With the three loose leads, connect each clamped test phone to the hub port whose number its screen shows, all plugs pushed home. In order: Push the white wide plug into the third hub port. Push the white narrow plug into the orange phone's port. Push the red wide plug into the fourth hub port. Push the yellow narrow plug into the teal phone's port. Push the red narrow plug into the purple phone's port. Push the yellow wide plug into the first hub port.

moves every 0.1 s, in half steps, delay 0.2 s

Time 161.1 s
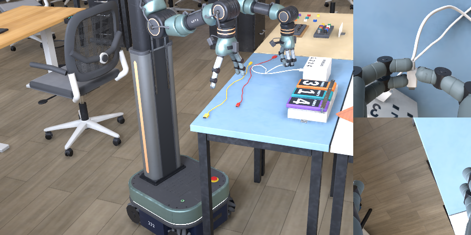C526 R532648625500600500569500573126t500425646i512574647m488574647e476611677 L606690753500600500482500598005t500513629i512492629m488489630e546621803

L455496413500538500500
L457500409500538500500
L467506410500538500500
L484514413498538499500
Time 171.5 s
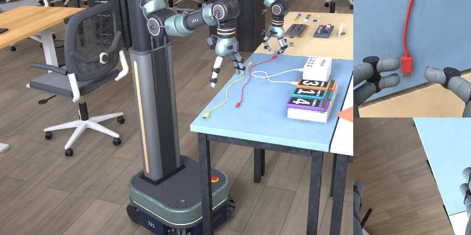C526 R532647625500600500569500573126t500425646i512574647m488574647e476611677 L605700826490599509427487567028t500523630i512478630m488478631e556592849

L498526499
L498518499
hold
L496502500
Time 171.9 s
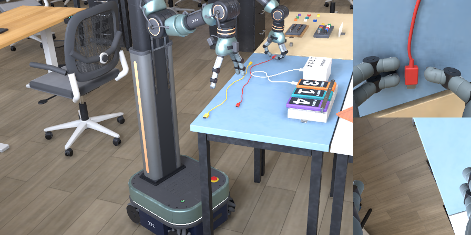C526 R532648625500600500569500573126t500425646i512574647m488574647e476611677 L606705825490599509427487567028t500523630i512478630m488478630e554598845

Li500499501
hold
Lt500495500i500503501m500503501
L495502502500500500500t500494500i500504501m500504501
Li500504501m500504501
Lt500497500i500504501m500504501
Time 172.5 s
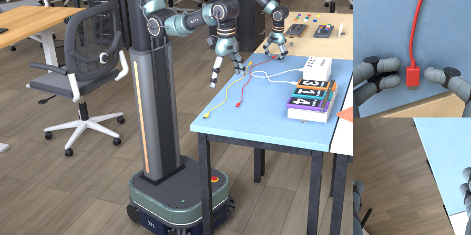C526 R532648625500600500569500573126t500425646i512574647m488574647e476611677 L606705825491599509427487567024t500521630i512480630m488480630e554598845

Lt500497500i500504501m500504501
Li500504501m500504501
Lt500502499i500504500m500502500
Li500505500m500499500
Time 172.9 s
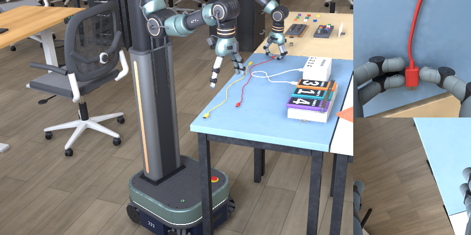C526 R532648625500600500569500573126t500425646i512574647m488574647e476611677 L606705825491599508427487567014t500516630i512486630m488486630e554598845

Li500505500
Li500504501
Li500504500
Li500504500
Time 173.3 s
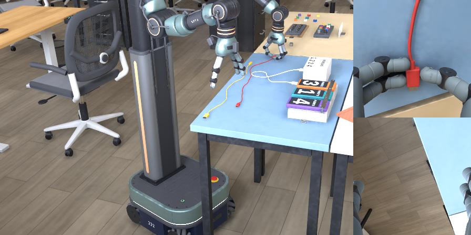C526 R532648625500600500569500573126t500425646i512574647m488574647e476611677 L606706825491599509427487567013t500519629i512491630m488486629e554598845

Lt500493498i500503498m500503499
Lt500487494i500507495m500508497
Lt500483491i500511493m500512495
Lt500484491
